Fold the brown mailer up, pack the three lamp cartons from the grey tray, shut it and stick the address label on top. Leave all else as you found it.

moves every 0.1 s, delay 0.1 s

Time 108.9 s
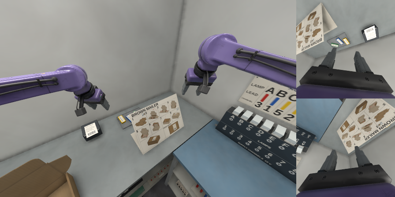C537 R551567354502593537400500507056e610536278 L442586349503593537400500507057e395528258

B500500586
B500500587
B500500589
B499500589
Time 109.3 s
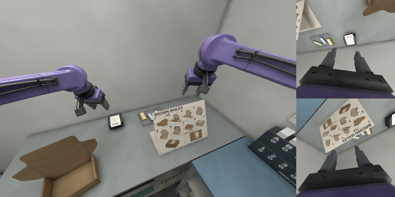C537 R551567354503593537400500507056e610535278 L441586349503593537400500507057e395528258

B499500589
B500500588
B500500587
B500500586
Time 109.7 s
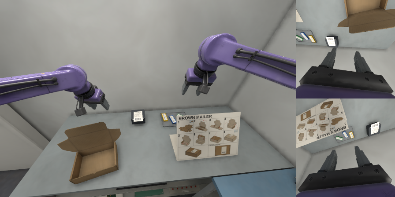C537 R551567354503593537400500507056e610535278 L442586349503593537400500507057e395528258

B500500584
B500500582
B500500580
B500500577
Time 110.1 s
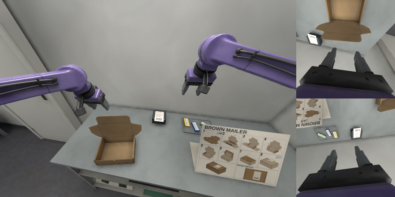C537 R551567354503593537400500507056e610535278 L442586349503593537400500507057e395528258

B500500573
B499500569
B499501566
B500501562
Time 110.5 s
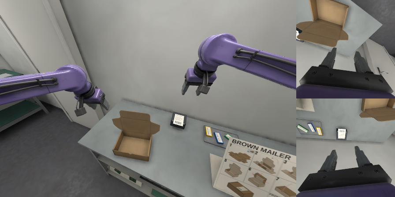C537 R551567354503593537400500507056e610535278 L442586349503593537400500507057e395528258

B500501557
R501500500 L501500501 B500501552
B500501547
B500501542
